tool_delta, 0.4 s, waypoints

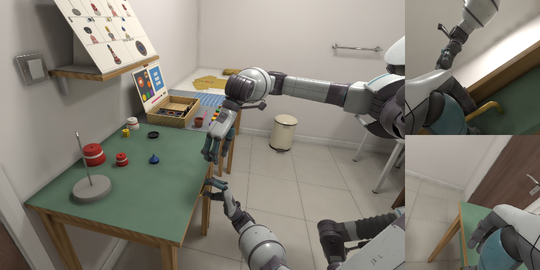R 75 444 641, 1 100 1, -69 1 -73, 34, tips 21 31 153, 30 85 155, 6 85 154. L 19 641 696, -96 -17 22, -16 99 4, 20, tips 20 -36 154, 30 -75 155, 6 -76 154. Base. Camera 1359, 2 49 87, 100 -3 0

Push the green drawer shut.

R474505500495504522526t500485500i500515499m500515500 L497494486501500501508t501503499i500494500m500495500 B500500500
